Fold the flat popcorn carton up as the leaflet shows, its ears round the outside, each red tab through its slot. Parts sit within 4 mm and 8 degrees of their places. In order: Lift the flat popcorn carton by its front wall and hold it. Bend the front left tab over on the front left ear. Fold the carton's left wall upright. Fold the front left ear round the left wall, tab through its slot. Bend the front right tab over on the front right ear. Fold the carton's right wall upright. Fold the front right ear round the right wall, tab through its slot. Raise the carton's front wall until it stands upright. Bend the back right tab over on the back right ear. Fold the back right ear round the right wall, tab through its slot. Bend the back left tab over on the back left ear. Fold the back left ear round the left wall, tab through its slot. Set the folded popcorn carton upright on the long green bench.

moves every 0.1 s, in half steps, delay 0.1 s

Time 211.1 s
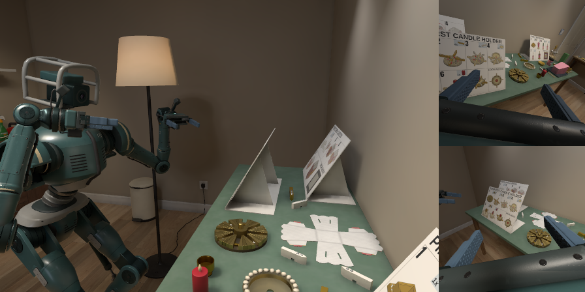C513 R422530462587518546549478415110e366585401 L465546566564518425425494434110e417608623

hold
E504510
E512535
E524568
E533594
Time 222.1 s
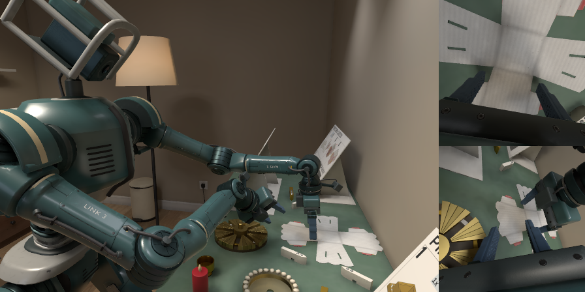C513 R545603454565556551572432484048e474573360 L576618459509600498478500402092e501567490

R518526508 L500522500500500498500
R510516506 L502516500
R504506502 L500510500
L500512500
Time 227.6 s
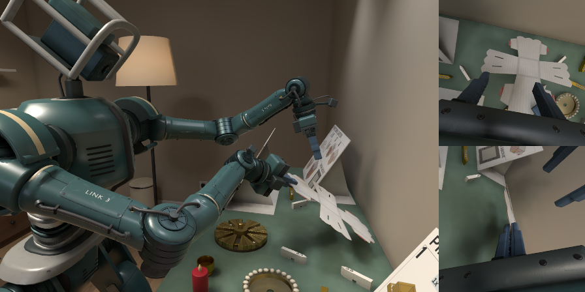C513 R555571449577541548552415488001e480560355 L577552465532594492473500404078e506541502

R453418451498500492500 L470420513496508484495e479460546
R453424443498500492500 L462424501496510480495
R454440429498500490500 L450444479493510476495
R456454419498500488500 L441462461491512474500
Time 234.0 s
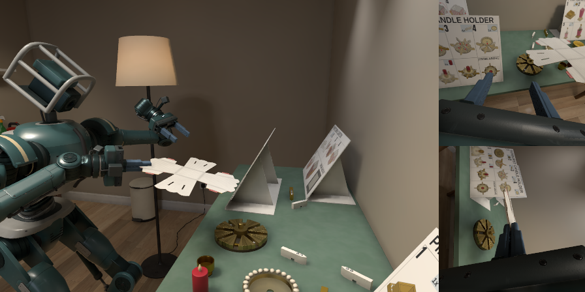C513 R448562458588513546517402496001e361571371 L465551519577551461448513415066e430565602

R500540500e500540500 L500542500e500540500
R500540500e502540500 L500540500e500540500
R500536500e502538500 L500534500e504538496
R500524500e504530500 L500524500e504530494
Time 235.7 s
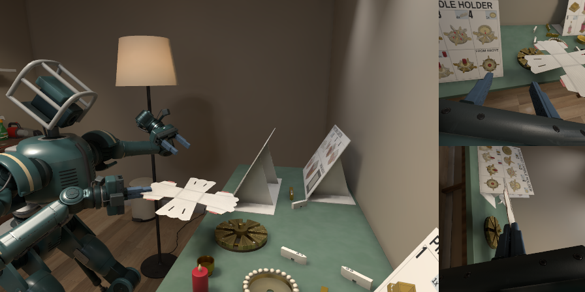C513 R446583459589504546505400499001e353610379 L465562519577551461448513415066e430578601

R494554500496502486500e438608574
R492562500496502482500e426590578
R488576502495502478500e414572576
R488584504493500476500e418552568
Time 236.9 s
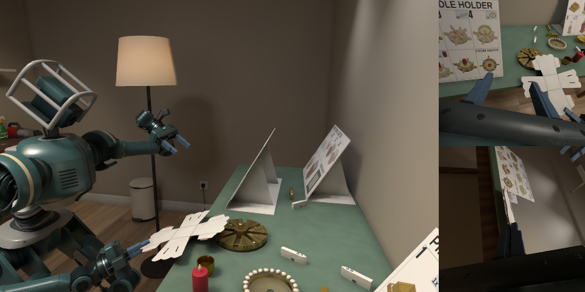C513 R443629459585472545465407508001e330633400 L465562519577551461448513415066e430578601

R508496498507500532500e486500504 L494516490
R500478502509500536500e471512523 L490532482
R496474502509500536500e467524545 L485550472500500502500
R496474502509500536500e474534563 L481562465
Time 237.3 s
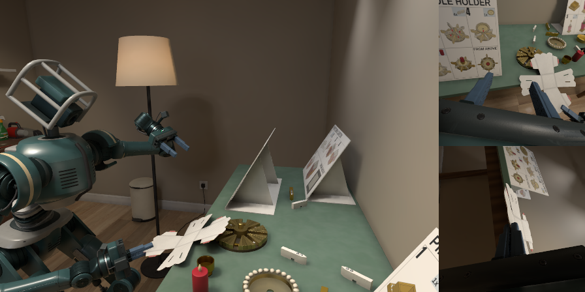C513 R445629458589488544485401503001e329633401 L464565517577551461448513415066e431580600

R496472502507500536500e488536568 L477568461500500502500
R498474498507502538500e508532562 L477568459500500502500
R502476498509502538500e527526547 L479568459500500502500
R506478498509500536500e547520533 L479570461500500502500
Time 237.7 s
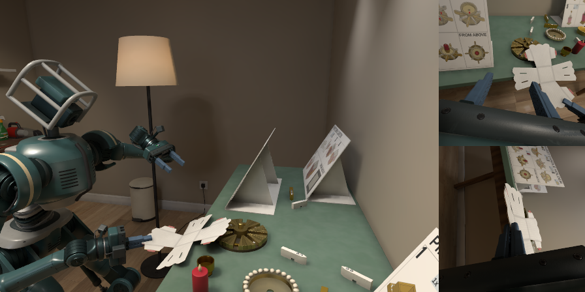C513 R444622459589512544515401497001e328641416 L459581508576552461448512415066e433589593

R510478498509500536500e562514516 L477570461
R512478496509500536500e576508504 L477568459500502502500
R514478496507500536500e584496486 L479564455500502504500
R514478496507500538500e587486474 L481558449
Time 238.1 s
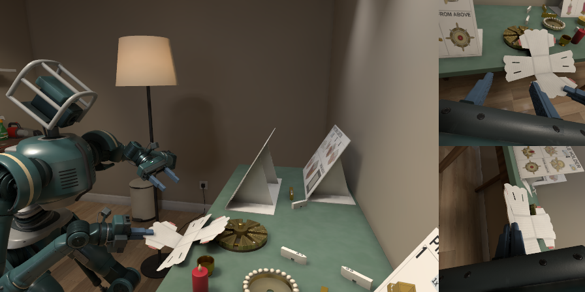C513 R446617458583531546540409490001e343643417 L455596499575553461448512416066e434597585

R514478496509502538500e587480478 L478552441e516514442
R512478498509502536500 L480546437e524488439
R510478498507500534500 L482538436e526476437
R508482498505500528500 L487530446e521478445
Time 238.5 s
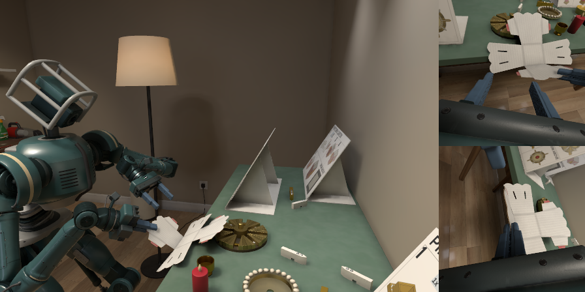C513 R449613458574547548560421485001e357639414 L451606488575554461448511415066e437599576

R506486498504500518500 L491520462e513484460
R502494500502500510500 L495510480e505492478
Le502496492
hold
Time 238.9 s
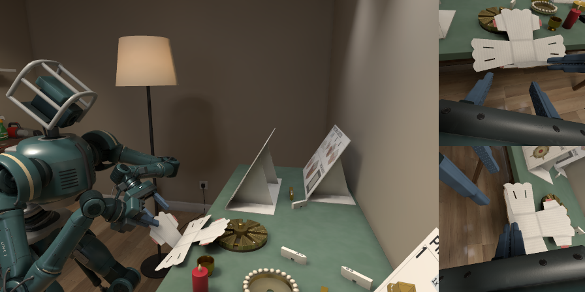C513 R450610457566556550571432483001e368636412 L449610479575554461448511415066e440595566

hold
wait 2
R502500500 L500500500
hold
R502502500
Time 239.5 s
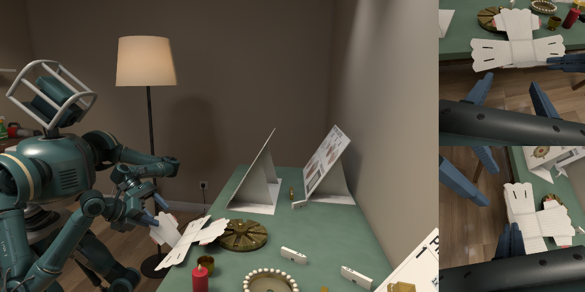C513 R450610457566556549571432483001e368636413 L449610479575554461448511416066e440595567

hold
hold
hold
L508506496e502492502
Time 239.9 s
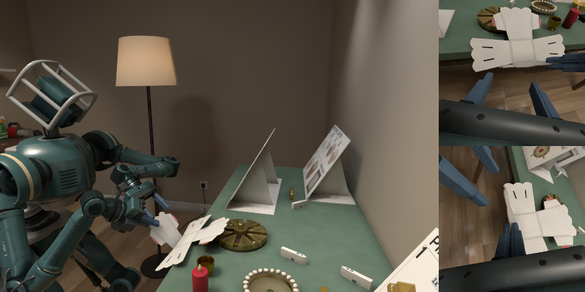C513 R450610457566556549571431483001e368636413 L449610479575554461448511416066e440595567

L520514491e502486500
L536522485502498500500e506482500
L545530481502498498500e504490498
L545530479e504490498
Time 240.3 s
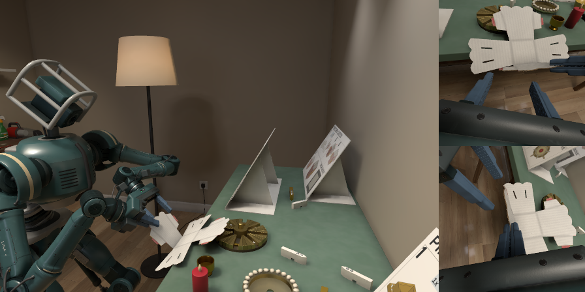C513 R450610457566556549571431483001e367636413 L454613477575554462448512415066e441593567

L537526481e504488496
L519514481e504490486
L503502478
L493496476
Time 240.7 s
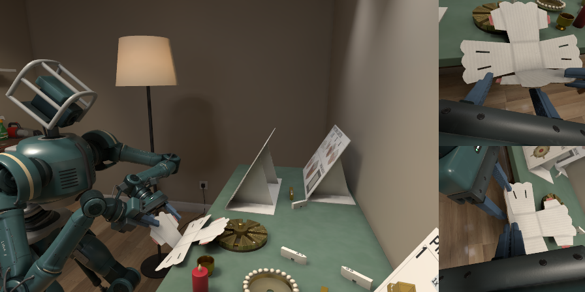C513 R450610457566556549571431483001e367636413 L461618473576553462449513415066e442591565

L493496480500500498478
L494500492508510496500
L494506508516520494500
L499508520520524491500
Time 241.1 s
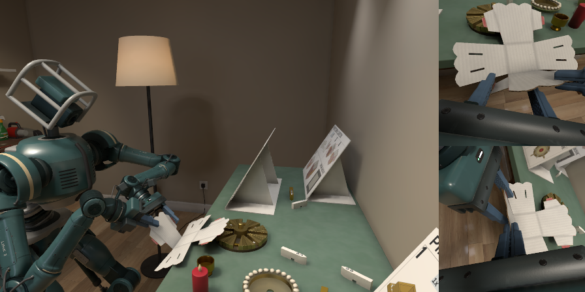C513 R450610457566556549571432483001e367636412 L461618470575553461446517418049e442589564

L499508520520524491500
L500504514512514494500
hold
hold
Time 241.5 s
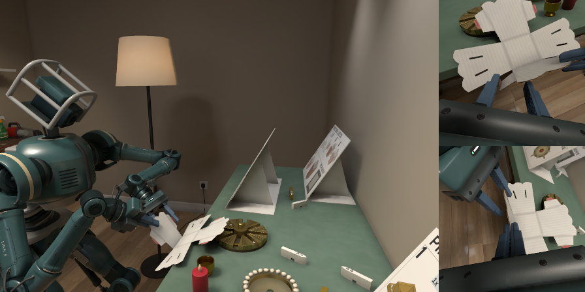C513 R450610457566556550571432483001e367636413 L460619473573554457437528428044e442587568

L500500500500500500462
hold
hold
hold
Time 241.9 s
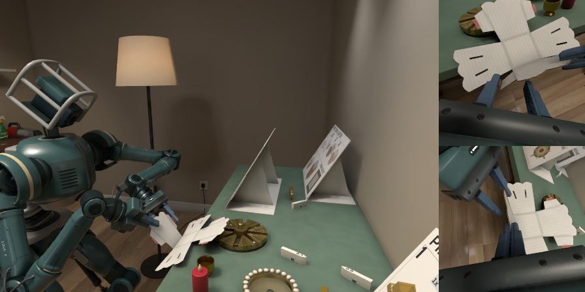C513 R450610457566556550571432483001e367636413 L460619473573554457437528428044e442587568

hold
hold
hold
hold
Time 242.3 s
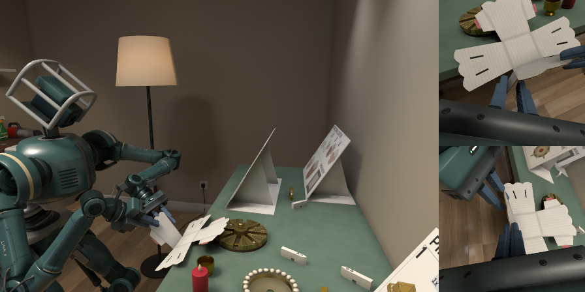C513 R450610457566556549571432483001e367636412 L460619473573554457437528428008e442587568

hold
hold
L500500500500500500540
L500500500500500500540
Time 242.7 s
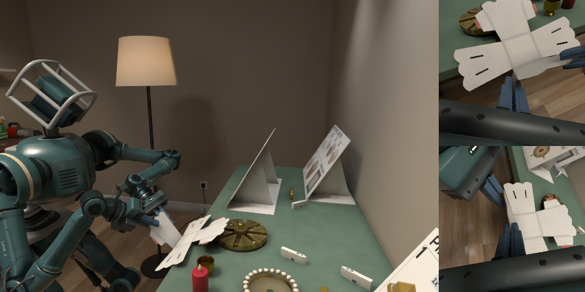C513 R450610457566556549571431483001e367636412 L460619473573554457437528428002e442587568

L500500500500500500540
L500500500500500500540
L500500500500500500535
hold
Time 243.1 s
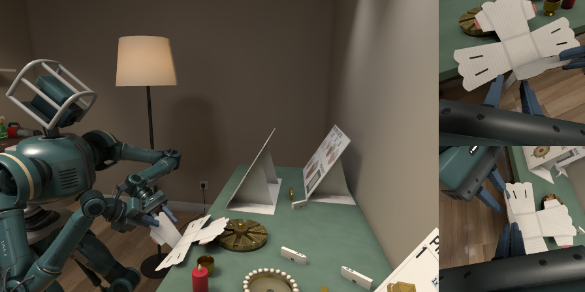C513 R450610457566556549571432483001e367636413 L460619473573554457437528428039e442587568

hold
hold
hold
hold
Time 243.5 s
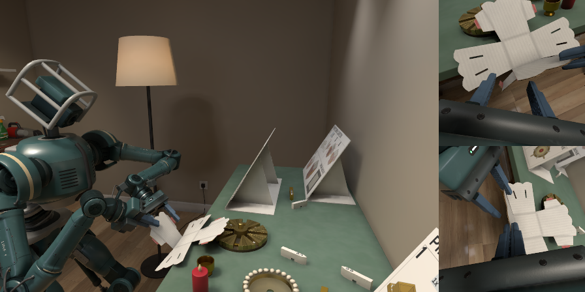C513 R450610457566556550571432483001e367636413 L460619473573554457437528428056e442587568

hold
hold
hold
R502498500502500502500 L498500506504504504508
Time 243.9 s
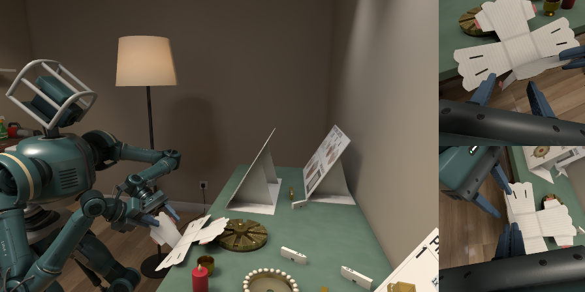C513 R450610457566556550571432483001e367636413 L460619473573554457437528428056e442587568

R504498500502500504500 L496500514508510508500
R504498498500500506500 L495500524512518512500
R502498500500500506500 L493500534518524515500
R502498500500500506500 L495500538520528515500
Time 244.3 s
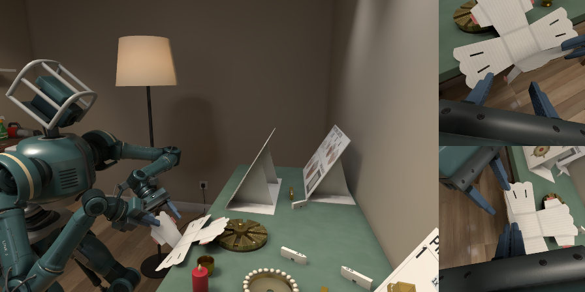C513 R451610457564558550573434483001e370635412 L459619478562563455426529439064e442582576

R502498500502500504500 L497502536520528515500
R504498498502500504500 L503506534518530511500
R504498498500500504500 L509510530518532507500
R502498500500500504500 L513514530518534507500
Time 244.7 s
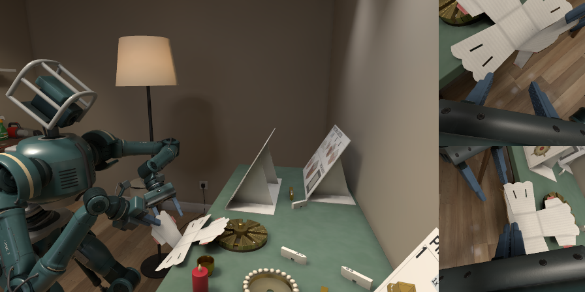C513 R451609457562560551575437482001e372634412 L460620485546575452413529461064e439575586

L513514530518534507500e489472528
L515512530516534506500e491474522
L515512530516534506500
L515514530518534506500
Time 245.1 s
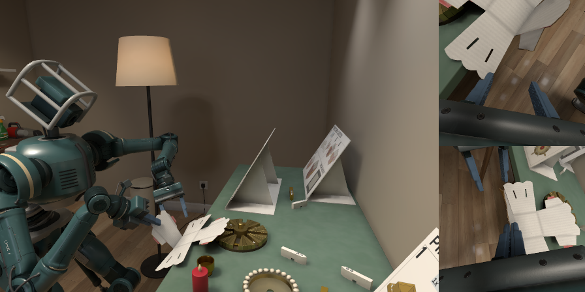C513 R451609457562560551576437482001e372634412 L462623491532582452405528485064e437571591

L513514530516534504500
L515512528508534500500
L515510526498534498500
L515508522486530494500
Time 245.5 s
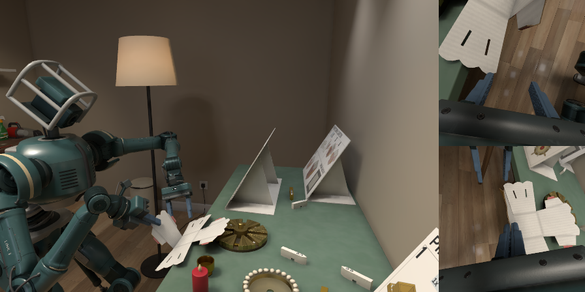C513 R451609457562560551576437482001e373634412 L465625497518586453404527511064e435570594

L512506516476526491500
L512504514470524489500
L510502514470524489500
L510502514472522491500
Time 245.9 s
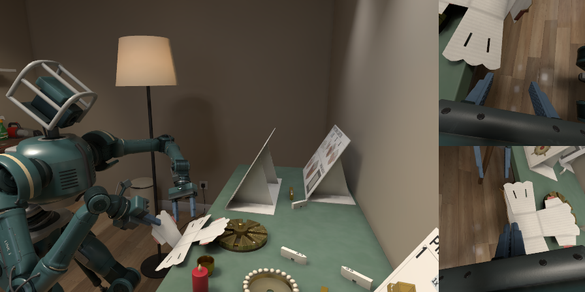C513 R451609457562560551576437482001e373634412 L468626501513575436410536524064e430575602

L514506512472522491500
L524524505478518491500
L530538495484512492500
L519532471
